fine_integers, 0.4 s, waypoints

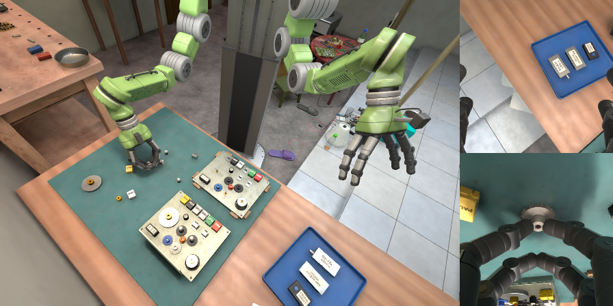R 574 -140 877, 20 38 -91, -89 46 0, 7, tips 19 -10 145, 18 14 145, -18 6 143, -18 -5 143. L 509 469 1120, 53 36 -77, 56 -83 0, 126, tips 18 74 147, 18 -74 147, -18 -74 147, -18 74 147. Base. Camera 886 219 1518, -58 -16 -80, -35 93 8
57414,-13994,87712,-14254,23519,3184,730,1866,-959,14545,1842,1370,14488,-1842,551,14336,-1842,-532,14343,50867,46856,112049,-26529,-8204,-9646,12610,1842,7399,14658,1842,-7407,14654,-1842,-7407,14654,-1842,7406,14654,0,0,0

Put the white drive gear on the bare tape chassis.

57567,-10622,91033,-12884,24279,2777,0,1866,541,13845,1842,-730,13588,-1842,-1034,13444,-1842,1072,13451,50863,46840,112064,-26534,-8210,-9649,12610,1842,7399,14658,1842,-7408,14654,-1842,-7408,14654,-1842,7406,14654,22,7,3
